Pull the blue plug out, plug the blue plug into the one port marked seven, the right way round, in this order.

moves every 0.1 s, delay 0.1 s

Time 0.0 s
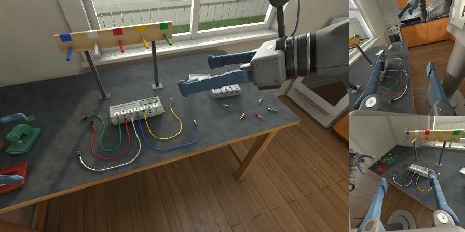C547 R515554333424547544553507584124e626579299 L418581303592523533523536410124e382620224

hold
R495505504499501499500
R488513510498504498485
R477525519496507496500
R468537526495510494468
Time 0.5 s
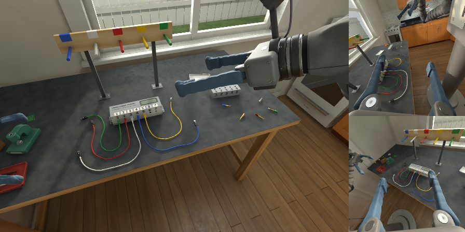C547 R511557336426549546556508582124e623579302 L418580303592523533523536410124e381620224

R462546530493512493500
R460551531493513492460
R460554530493514492463
R460556530493514492472
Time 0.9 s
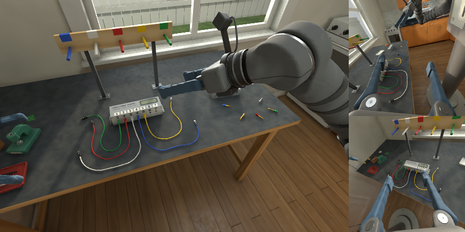C547 R498575347438560551569509572070e611580312 L418581303592524533523536410124e382620224

R461557529493515492500e455495527
R462557529493514492482e458483527
R463558528493514492500e459475526
R464559528493514492483e457474525
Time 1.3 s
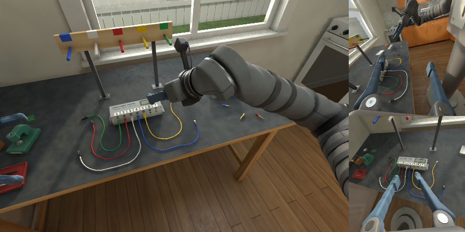C547 R487591355450568554578508562042e597576321 L418581303592524533523536410124e381620224

R465560528492514492500e452477522
R467560528492514492487e448483519
R468560528492514492500e445489515
R469561528493514492500e442489513
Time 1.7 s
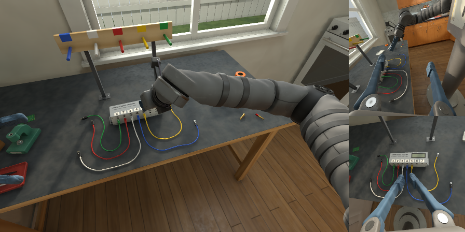C547 R474613365467578554589505546013e581570327 L418581303592524533523536410124e382620224

R470562529493514492500e440486510
R472562529493514492500e438484507
R477558529494511494500e444487504
R481551526e455492500
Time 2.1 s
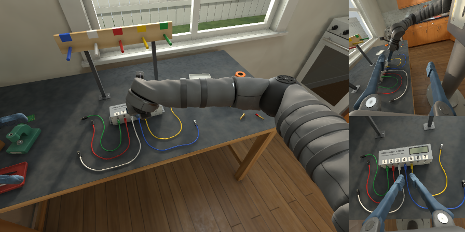C547 R465632375482584551594500533013e561566330 L418581303592524533523536410124e381620224

R487540523e469495499
R491530517e478496499
R494519512e486497499
R497511506
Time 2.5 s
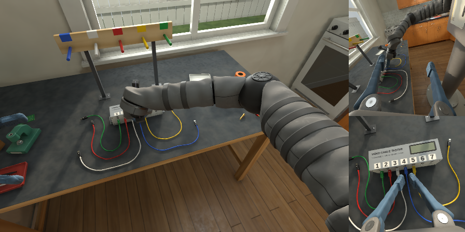C547 R462641380483584551595500532013e552565330 L418581303592524533523536410124e382620224

hold
R500501501500500500500
hold
hold
R498505504
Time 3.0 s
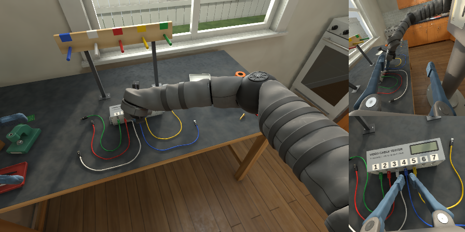C547 R462642381483584551595500532013e552564330 L418581303592523533523536410124e382620224

R496511508
R495515510500501500500
R496515510
R498512508
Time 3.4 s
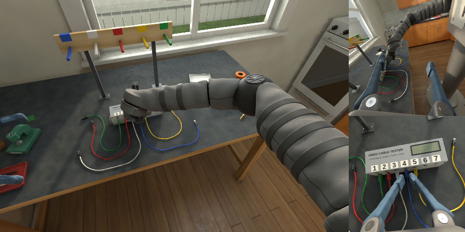C547 R461646383484584551595500531013e549567329 L418581303592523533523536410124e382620224

R498510506
hold
hold
hold
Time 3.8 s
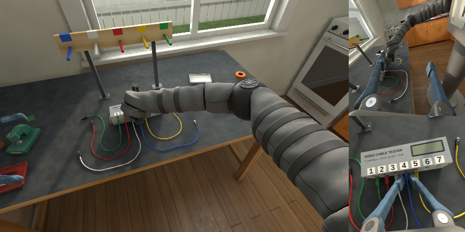C547 R460649385484584551595500531013e548569329 L418581303592523533523536410124e382620224

R500501500500500500486
hold
hold
hold
hold
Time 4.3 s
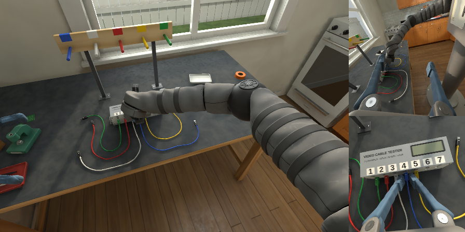C547 R460649385484584551595500531009e548569328 L418581303592523533523536410124e382620224

hold
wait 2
R501500497
R501500495
R502500492
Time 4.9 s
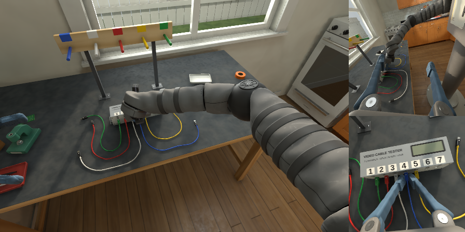C547 R460649385483584551595500531009e548569328 L418581303592523533523536410124e382620223

R503500489
R504498487
R505496486
R504490490
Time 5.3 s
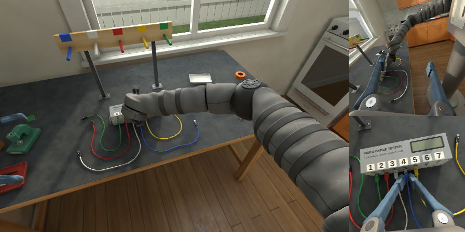C547 R462648382483584551595500531009e550569329 L418581303592523533523536410124e382620224

R503484491
R502479493
R502479496
R501485498
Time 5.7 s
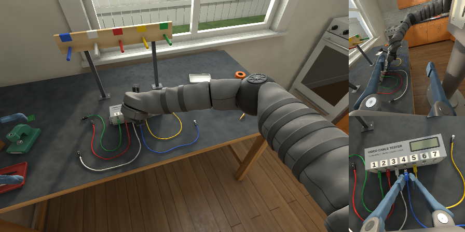C547 R463642379483584551595500531009e552565330 L418581303592523533523536410124e382620224

hold
hold
hold
hold
R509498503
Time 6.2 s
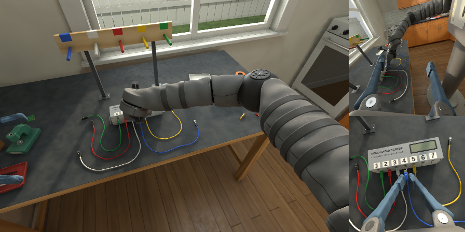C547 R463641379484584551595500531009e552563330 L418581303592523533523536410124e382620224

R519496506
R533496511
R542498515
R545506517
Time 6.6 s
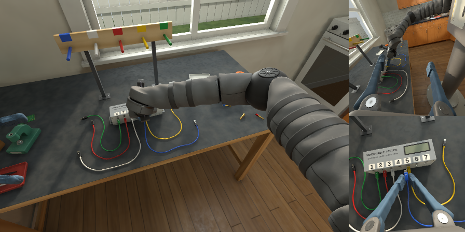C547 R471640382483584551595500531009e560562331 L418581303592523533523536410124e382620224

R543515517
R532522515
R520524513
R509520511
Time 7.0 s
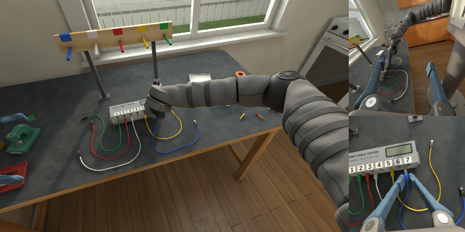C547 R483646387483585551595500531009e569566330 L418581303592523533523536410124e382620223

R502514510
hold
R499503504
hold
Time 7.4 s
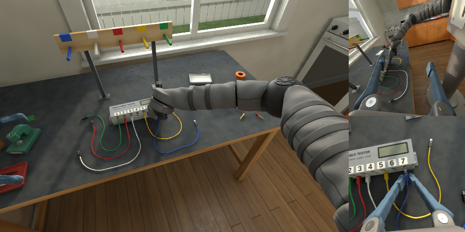C547 R483649389484584551595500531009e569568330 L418581303592523533523536410124e382620223

hold
R500500500
hold
R500500501500499500500
R499500502
R499500504
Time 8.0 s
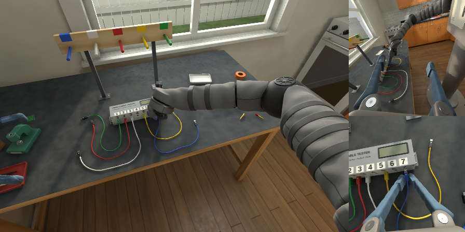C547 R483649390483584551595500531009e569568330 L418580303592523533523536410124e382620224

R498499506501500501500
R498499507
R498499507
R498498508
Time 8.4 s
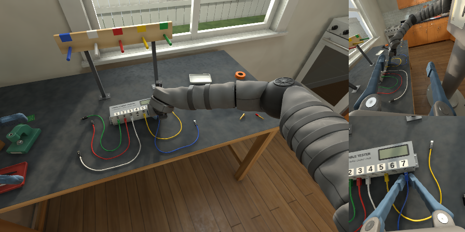C547 R482649391483584551595500531009e568569330 L418580303592523533523536410124e382620224

R498498509501500500500
R498498509502500500500
R498498510
R498498511
